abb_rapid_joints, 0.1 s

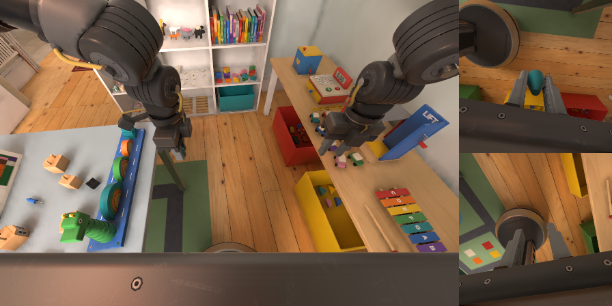R joints 124 44 -116 134 -72 16 1, 402 -282 232, 0 1 -100, -7 -100 0, 36. L joints 119 20 -108 129 -67 16 108, 401 135 231, 0 0 -100, 100 0 0, 24. Torso joints 678. Base. Head 0 55. Camera 122 0 623, 57 0 -82, 0 -100 0
T_ROB_R: MoveAbsJ [123.5,43.8,-115.6,134.0,-72.2,16.2,1.3], vmax, fine, tool0;
T_ROB_R: g_MoveTo 36.3;
T_ROB_L: MoveAbsJ [119.3,20.0,-108.3,129.3,-66.7,16.4,108.4], vmax, fine, tool0;
T_ROB_L: g_MoveTo 24.4;
Set_torso [677.7];
Set_base [0.0,0.0,0.0];
Set_head [0.0,55.0];

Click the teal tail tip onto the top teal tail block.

T_ROB_R: MoveAbsJ [123.5,43.6,-115.6,133.9,-72.2,16.2,1.4], vmax, fine, tool0;
T_ROB_L: MoveAbsJ [118.7,22.0,-109.5,128.0,-67.3,15.9,107.9], vmax, fine, tool0;
T_ROB_L: g_MoveTo 0.0;
Set_head [-0.1,55.0];
